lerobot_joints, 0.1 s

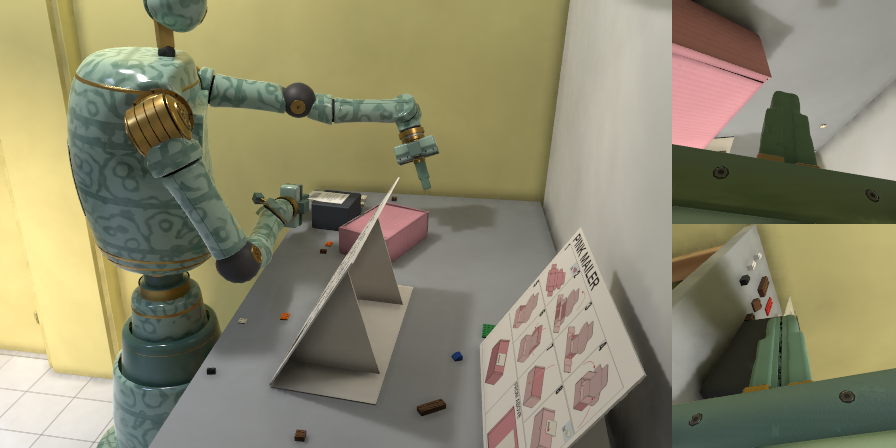R joints 31 9 -75 95 -20 -19 144, 380 196 878, 46 88 -14, 6 13 99, 0. L joints 82 -4 -14 14 67 -89 -81, 698 85 937, 19 -48 -86, 90 -26 34, 0. Torso joints 327. Base. Camera 229 -1429 1495, 13 91 -39, 99 -15 -1
{"right_j1.pos": 30.6, "right_j2.pos": 8.9, "right_j3.pos": -75.0, "right_j4.pos": 94.8, "right_j5.pos": -19.9, "right_j6.pos": -18.8, "right_j7.pos": 144.2, "right_grip.pos": 0, "left_j1.pos": 81.9, "left_j2.pos": -3.8, "left_j3.pos": -13.6, "left_j4.pos": 14.3, "left_j5.pos": 66.5, "left_j6.pos": -88.9, "left_j7.pos": -81.3, "left_grip.pos": 0, "t1.pos": 327.3, "forward.pos": 0.0, "left.pos": 0.0, "turn_left.pos": 0.0}

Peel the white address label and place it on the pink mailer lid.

{"right_j1.pos": 30.5, "right_j2.pos": 8.7, "right_j3.pos": -75.5, "right_j4.pos": 95.5, "right_j5.pos": -19.0, "right_j6.pos": -20.2, "right_j7.pos": 144.3, "right_grip.pos": 0, "left_j1.pos": 81.6, "left_j2.pos": -3.7, "left_j3.pos": -13.6, "left_j4.pos": 15.1, "left_j5.pos": 66.6, "left_j6.pos": -89.3, "left_j7.pos": -80.8, "left_grip.pos": 0, "t1.pos": 327.1, "forward.pos": -0.1, "left.pos": 0.0, "turn_left.pos": 0.0}
